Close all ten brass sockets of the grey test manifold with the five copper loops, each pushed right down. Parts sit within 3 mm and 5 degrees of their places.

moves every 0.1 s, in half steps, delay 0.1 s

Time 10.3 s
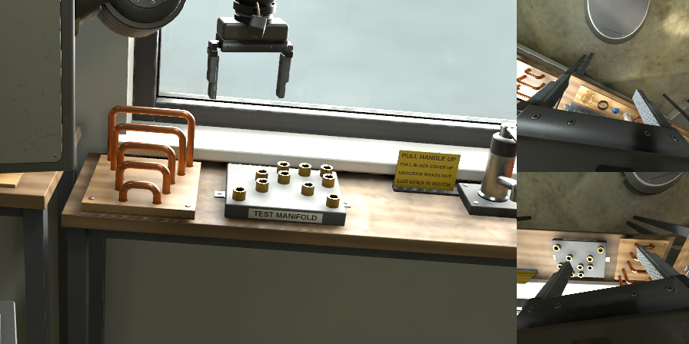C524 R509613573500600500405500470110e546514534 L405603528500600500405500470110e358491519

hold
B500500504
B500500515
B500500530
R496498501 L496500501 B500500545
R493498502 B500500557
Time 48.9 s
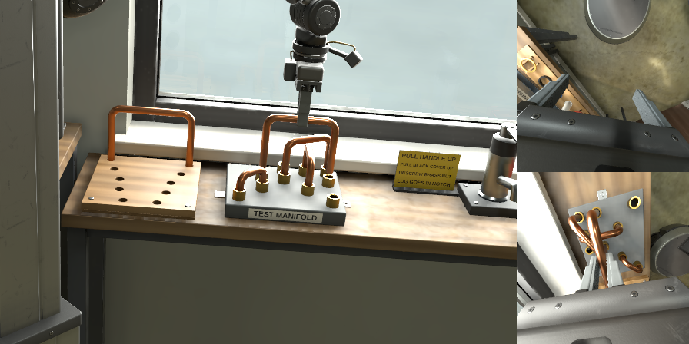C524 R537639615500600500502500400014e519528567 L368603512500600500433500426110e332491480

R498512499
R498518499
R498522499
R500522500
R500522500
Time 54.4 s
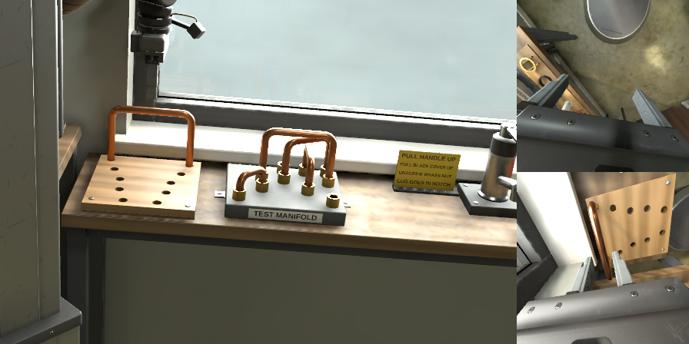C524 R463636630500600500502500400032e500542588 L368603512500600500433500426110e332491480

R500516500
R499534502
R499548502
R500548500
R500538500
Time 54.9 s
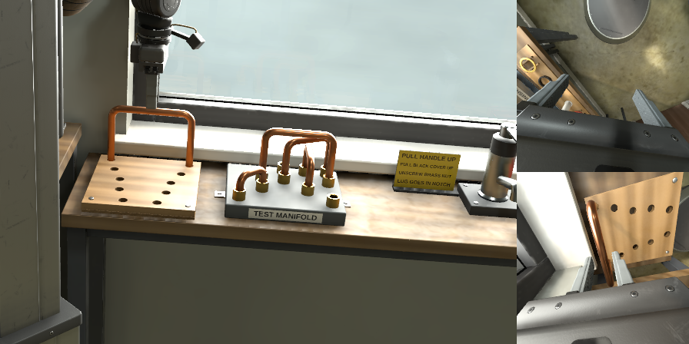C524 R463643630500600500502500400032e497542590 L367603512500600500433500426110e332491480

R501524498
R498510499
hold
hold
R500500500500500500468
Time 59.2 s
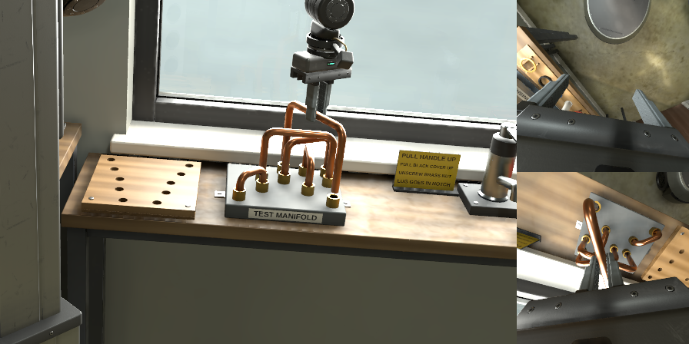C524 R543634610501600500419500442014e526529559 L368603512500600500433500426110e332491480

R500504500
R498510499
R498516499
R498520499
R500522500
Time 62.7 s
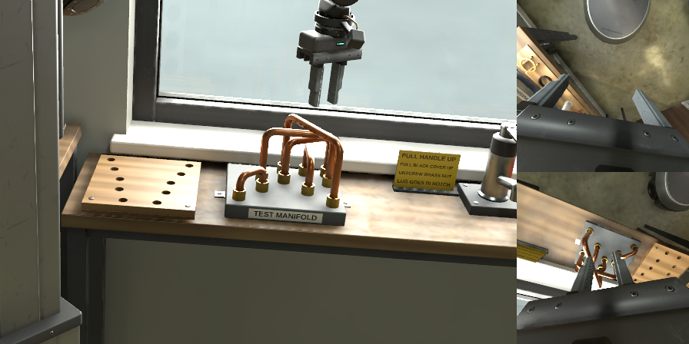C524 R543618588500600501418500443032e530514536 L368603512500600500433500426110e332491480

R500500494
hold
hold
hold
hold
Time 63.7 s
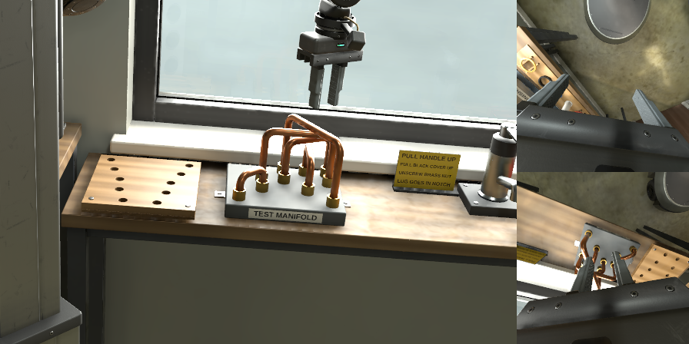C524 R544618587500600500418500443032e531514536 L368603512500600500433500426110e332491480

hold
hold
hold
hold
hold
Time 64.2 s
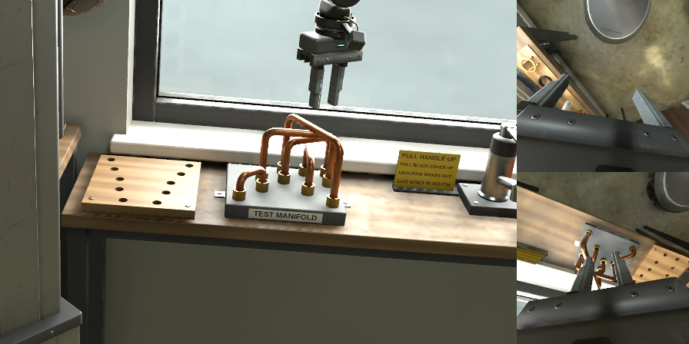C524 R544618587500600500418500443032e531514536 L368603512500600500433500426110e332491480

hold
hold
hold
hold
hold
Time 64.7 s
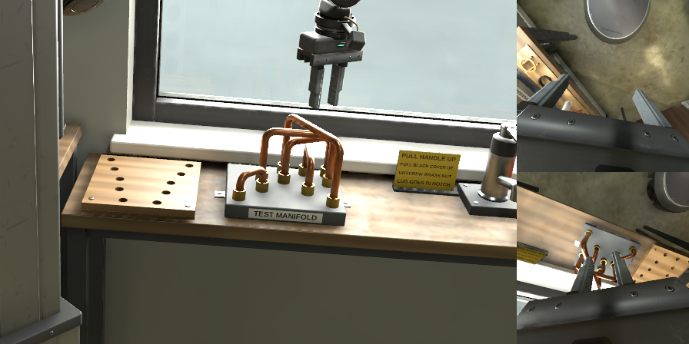C524 R544618587500600500418500443032e531514536 L368603512500600500433500426110e332491480

done
